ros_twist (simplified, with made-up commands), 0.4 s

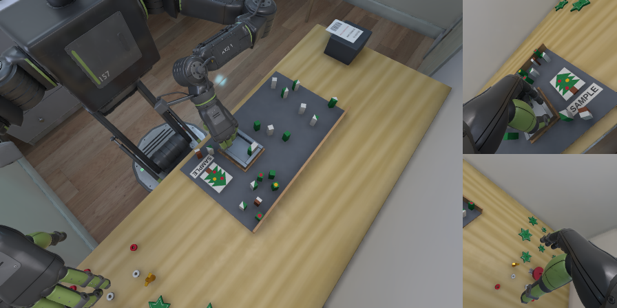R 479 -335 274, 0 0 -100, 100 0 0, 96, tips 15 -12 123, 21 106 124, 4 106 125, -13 107 122, -28 104 102. L 441 36 80, 0 1 -100, -98 21 0, 11, tips 15 -28 125, 15 -65 126, 6 -43 74, -10 -40 66, -21 -39 59. Base. Camera 673 -151 672, -28 28 -92, 77 64 -4

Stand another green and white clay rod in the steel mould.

right_twist: {linear: {x: 0.000, y: 0.000, z: 0.000}, angular: {x: 0.00, y: 0.00, z: 0.00}}
right_gripper: {position: 0.096}
right_thumb: {thumb_x: 0.000, thumb_y: 0.000, thumb_z: 0.000}
right_index: {index_x: 0.000, index_y: 0.000, index_z: 0.000}
right_middle: {middle_x: 0.000, middle_y: 0.000, middle_z: 0.000}
right_ring: {ring_x: 0.000, ring_y: 0.000, ring_z: 0.000}
right_little: {little_x: 0.000, little_y: 0.000, little_z: 0.000}
left_twist: {linear: {x: -0.062, y: -0.041, z: -0.024}, angular: {x: 0.00, y: -0.01, z: -0.28}}
left_gripper: {position: 0.011}
left_thumb: {thumb_x: 0.000, thumb_y: 0.000, thumb_z: 0.000}
left_index: {index_x: 0.000, index_y: 0.000, index_z: 0.000}
left_middle: {middle_x: 0.000, middle_y: 0.000, middle_z: 0.000}
left_ring: {ring_x: 0.000, ring_y: 0.000, ring_z: 0.000}
left_little: {little_x: 0.000, little_y: 0.000, little_z: 0.000}
cmd_vel: {linear: {x: 0.000, y: 0.000}, angular: {z: 0.000}}
